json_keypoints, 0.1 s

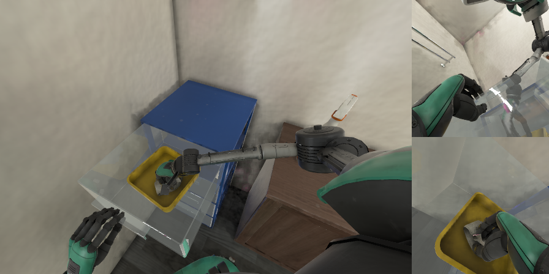R 448 -54 56, -7 3 -100, 82 57 -4, 20, tips 15 30 124, 21 64 125, 4 64 126, -12 65 122, -28 67 109. L 334 93 180, 62 -77 -13, -9 10 -99, 16, tips 15 -37 124, 21 -68 125, 4 -69 125, -13 -68 122, -28 -66 108. Base. Head -25 41. Camera 119 -36 656, 61 -32 -72, -42 -91 4
{"right": {"points": [456.4, -57.3, 175.4, 431.5, -65.5, 56.6, 464.3, -42.9, 54.8], "thumb": [15.2, 29.5, 124.2], "index": [20.7, 64.4, 125.2], "middle": [3.8, 64.4, 125.6], "ring": [-12.3, 64.7, 121.5], "little": [-27.7, 66.8, 109.0]}, "left": {"points": [258.9, 185.8, 196.2, 332.0, 95.1, 162.1, 335.2, 91.4, 198.2], "thumb": [14.7, -36.9, 123.9], "index": [20.6, -68.1, 124.7], "middle": [3.7, -68.7, 124.9], "ring": [-12.6, -68.4, 121.5], "little": [-28.0, -65.9, 108.4]}, "base": [0.0, 0.0, 0.000], "head": [-0.439, 0.719]}

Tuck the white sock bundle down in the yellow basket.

{"right": {"points": [456.6, -57.3, 177.1, 431.6, -65.4, 58.3, 464.3, -42.9, 56.5], "thumb": [15.2, 29.7, 124.2], "index": [20.7, 64.9, 125.2], "middle": [3.7, 64.7, 125.2], "ring": [-12.2, 65.3, 121.8], "little": [-27.5, 66.7, 108.9]}, "left": {"points": [259.4, 185.9, 196.6, 332.7, 94.5, 168.5, 334.9, 92.2, 190.1], "thumb": [19.6, -74.1, 103.8], "index": [20.1, -46.5, 117.4], "middle": [4.1, -57.7, 121.7], "ring": [-12.1, -61.7, 119.7], "little": [-27.6, -62.4, 107.7]}}
